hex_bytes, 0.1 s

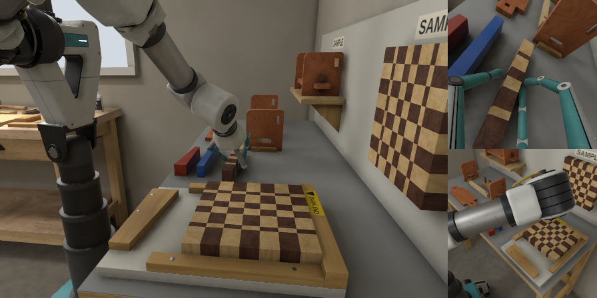R 48 294 790, 23 67 71, 96 -5 -26, 34, tips 0 -49 200, 9 5 199, -10 6 200. Camera 324, 0 31 95, 100 1 0

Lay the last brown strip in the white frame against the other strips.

7FC7FF807800800800CF780080C7FC8008008008087F1801
